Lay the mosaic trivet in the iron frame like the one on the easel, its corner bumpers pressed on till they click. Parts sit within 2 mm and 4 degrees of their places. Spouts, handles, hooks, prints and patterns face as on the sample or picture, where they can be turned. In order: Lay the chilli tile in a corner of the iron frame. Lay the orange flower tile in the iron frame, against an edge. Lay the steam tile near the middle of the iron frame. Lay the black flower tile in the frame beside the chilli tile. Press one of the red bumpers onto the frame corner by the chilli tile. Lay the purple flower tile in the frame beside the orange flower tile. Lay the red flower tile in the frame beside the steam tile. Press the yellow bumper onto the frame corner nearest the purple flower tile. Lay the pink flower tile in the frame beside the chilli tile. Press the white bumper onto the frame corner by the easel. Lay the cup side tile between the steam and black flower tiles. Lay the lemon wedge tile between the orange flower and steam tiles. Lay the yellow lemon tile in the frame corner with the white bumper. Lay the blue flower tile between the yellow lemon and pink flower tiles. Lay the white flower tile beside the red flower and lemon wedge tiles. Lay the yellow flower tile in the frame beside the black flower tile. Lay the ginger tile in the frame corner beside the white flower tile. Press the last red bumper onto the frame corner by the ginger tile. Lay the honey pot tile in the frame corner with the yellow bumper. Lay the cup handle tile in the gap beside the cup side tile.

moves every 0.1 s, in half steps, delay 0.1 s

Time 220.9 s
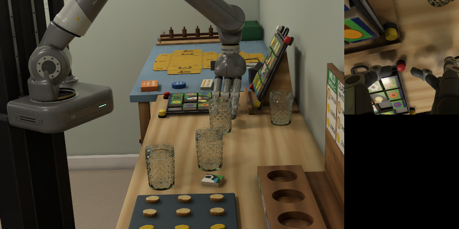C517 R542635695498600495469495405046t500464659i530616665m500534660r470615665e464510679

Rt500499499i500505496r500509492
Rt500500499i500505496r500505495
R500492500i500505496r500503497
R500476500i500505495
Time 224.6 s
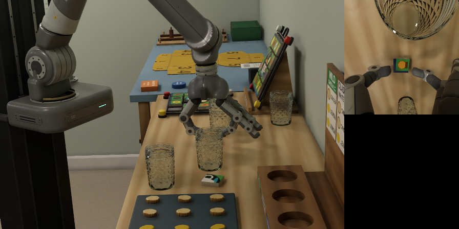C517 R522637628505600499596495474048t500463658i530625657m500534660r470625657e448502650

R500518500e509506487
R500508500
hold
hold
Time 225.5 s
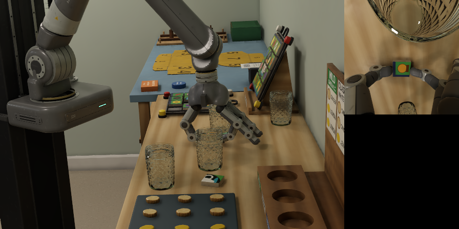C517 R522639627505600499596495474038t500468658i530625657m500529661r470625657e449502648

Rt500501499m500499499
Rt500503498i500497503m500494497r500497503
Ri500494505r500494505
Ri500495504r500494505
Ri500497503m500495499
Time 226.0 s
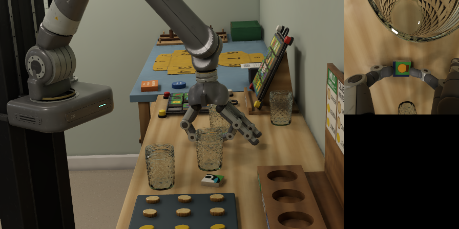C517 R522639627505600499596495474036t500469658i530619661m500528659r470619661e449502648

Ri500496503r500496503
hold
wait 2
R498500500
R498486500
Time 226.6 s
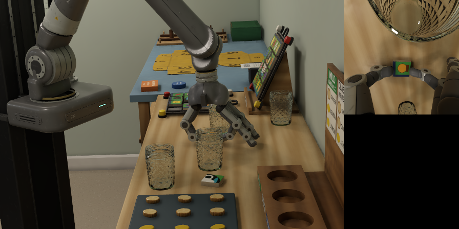C517 R522639627505600499596495474036t500469658i530616664m500528660r470616664e449502648

R500468502
R499438506t500504499i500499501m500494498r500498501
R495416514i500497502m500493498r500497502
R489410530t500505498i500496503r500497502
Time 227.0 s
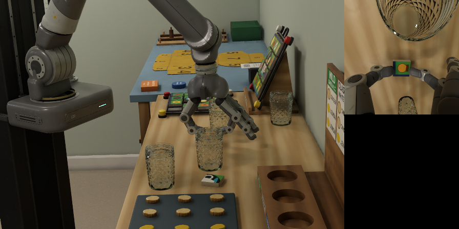C517 R521629629505600499596495474035t500469658i530615665m500528660r470615665e442498652

R484416545500498500500t500506498i500496503m500491497r500497503
R482436552500496500500i500496502r500496503
R480456552500494500500t500507498i500497502m500489496r500495503
R481474548t500507497i500497502m500488495r500498501
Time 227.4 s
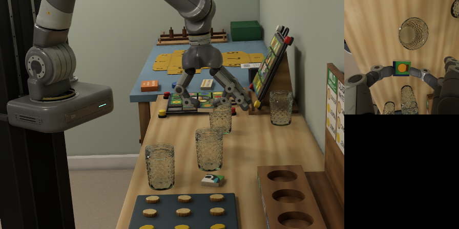C517 R518613638506600498597493476035t500469658i530610668m500528660r470611668e430493661

R480484546500496502500t500508497i500497502r500497502
R480490546500494502500i500496502m500487494r500496502
R480494546500494500500t500509496i500496502m500486494r500495503
R482496546502494500500i500496502m500485493r500496502
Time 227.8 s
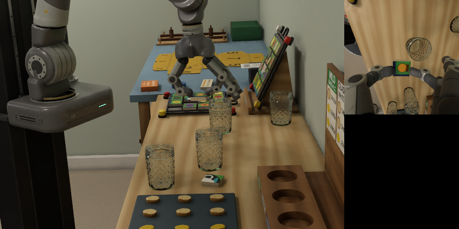C517 R513610650506600498598493480035t500469658i530605671m500528661r470605671e424491665

R481498548502494500500t500510496i500496502r500497502
R481500550500496500500i500496502m500484493r500496502
R481500556500496500500
R477500567500494500500t500511495i500496502m500482492r500496502
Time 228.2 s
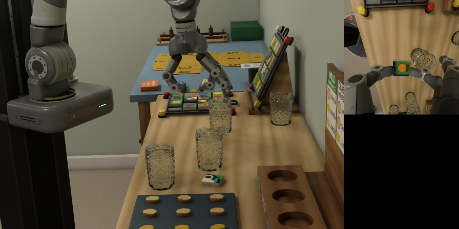C517 R509609659507600499598493483035t500469658i530601673m500528661r470601673e420490669

R474500579501492498500
R471504590501492498500t500512494i500496502m500481491r500496502
R473508597500494500500
R474516597500494500500i500497502r500497501
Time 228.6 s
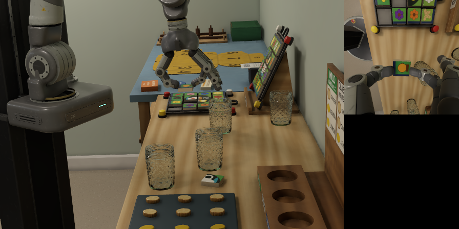C517 R504610678508600499599492488035t500469658i530598675m500528660r470598675e414489673

R474524595502494500500
R473536591502496500500
R476548586500496500500
R482562570500496500500
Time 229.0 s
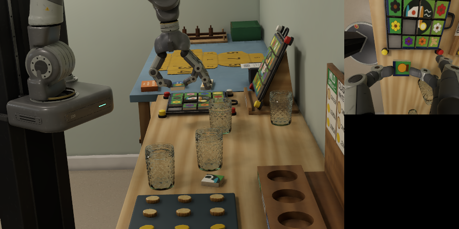C517 R498617698508600499599492492035t500469658i530595676m500528660r470595676e418490675

R488570550502496500500
R493560529
R497540511
R499520502
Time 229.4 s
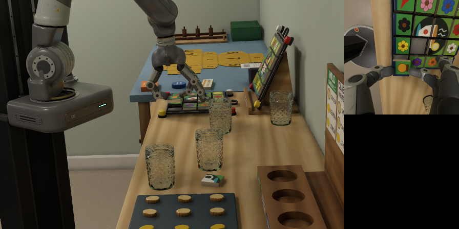C517 R496630708508600499600492494035t500469658i530595676m500528660r470595676e429492674

hold
hold
hold
hold
Ri500511494r500511495
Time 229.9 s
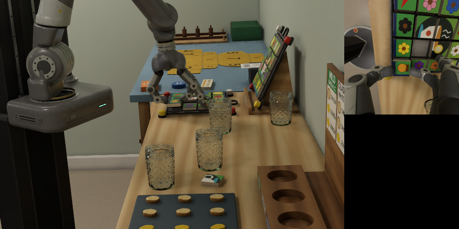C517 R496632708508600499599491494035t500469658i530595676m500528660r470595676e430492674

hold
Ri500510494r500510494
Ri500510494r500510494
Ri500510493r500510493
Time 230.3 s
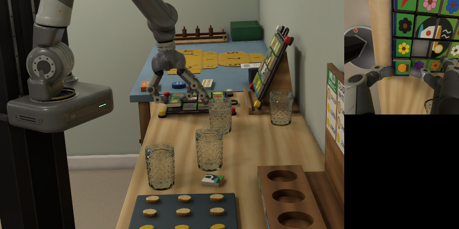C517 R496632708509600499599491494035t500469658i530606670m500528660r470607670e430492674

Ri500510493r500510493
Ri500510493r500510493
Ri500508493r500509492
hold
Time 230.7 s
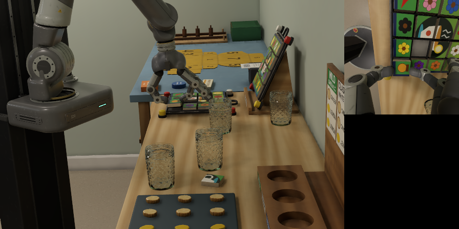C517 R496632708509600499599491494035t500469658i530620661m500528660r470620661e430492674

hold
R500506498
R501512496
R501516496500502500500
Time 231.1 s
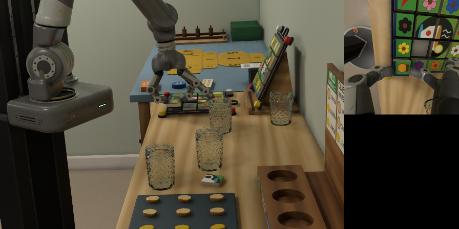C517 R496633708508600499599491494035t500469658i530618663m500528660r470624657e431492674

R500516498
hold
hold
hold
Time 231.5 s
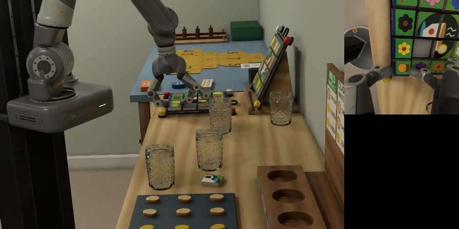C517 R496635708508600499599492493035t500469658i530617663m500528661r470624657e433493674

Rt500506497i500502498m500490496r500499501
Rt500500499i500501500m500499500r500499500
Rt500498500m500501500r500501500
Rt500497500m500503500r500501499
Rt500495500i500499501m500505500
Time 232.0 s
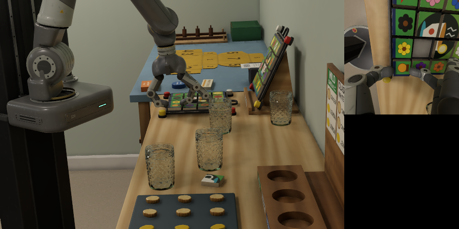C517 R496635708508600499599492493036t500469658i530617663m500528661r470625656e433493674

Rt500495500i500503497m500506499
Ri500505496r500501500
Ri500505495r500500501
Ri500505496r500500501
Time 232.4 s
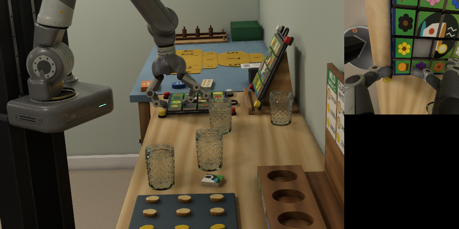C517 R496635708509600499599491493047t500464658i530619662m500534660r470625656e433493674

Ri500505496
R500492500
R500474500
R501448494500498500500
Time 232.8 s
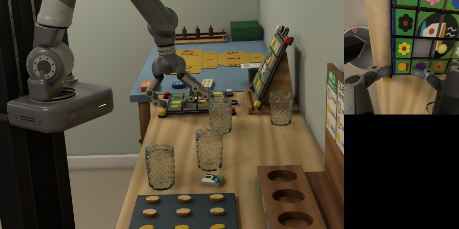C517 R496634708508600499599492493048t500463658i530623658m500535660r470625657e430492674

R502420483500496502500i500501499
R504408466500494502500
R507410447501492504500
R511420427501488506500
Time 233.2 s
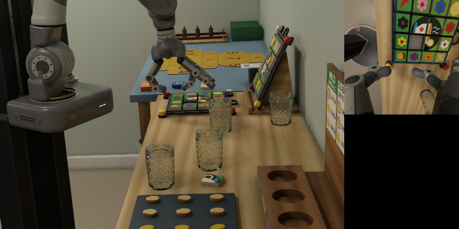C517 R496616702508600500600492497048t500463658i530625657m500535660r470625657e414489675

R515434412503486505500
R515448402503486505500
R515458395503484505500
R517468393503484503500
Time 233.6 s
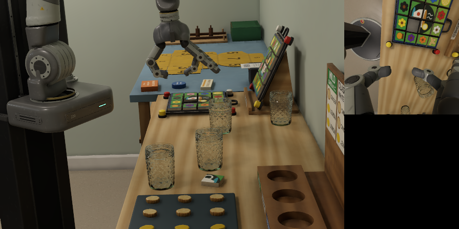C517 R499603683505600504600495508048t500463658i530625657m500535660r470625657e408489675

R516476391503484503500
R516482391501482506500
R518486390501482506500
R518490390503482503500
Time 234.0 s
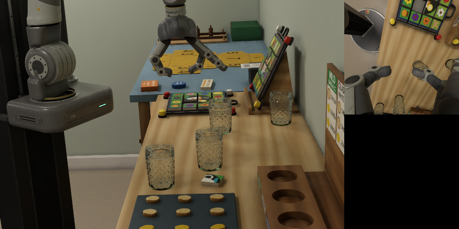C517 R503597656500600507597498523048t500463658i530625657m500535660r470625657e414489670

R516492389505482503500
R516496391505482503500
R518500390503482503500
R516502389503484503500
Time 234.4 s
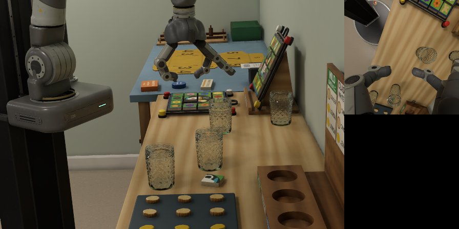C517 R506596635497599511594499534048t500463658i530625657m500535660r470625657e425491661

R516504391504484501500
R516508389504482501500
R516510391505482503500
R516516391505484503500
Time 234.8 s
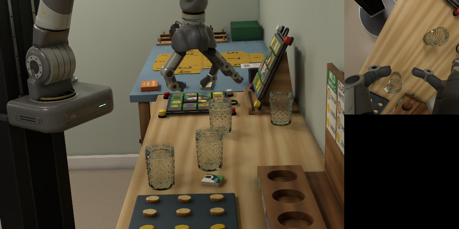C517 R510597611494599515588499547048t500463658i530625657m500535660r470625657e436497648

R517520393504484501500
R517526395504482501500
R516534397504482501500
R513542404504486501500
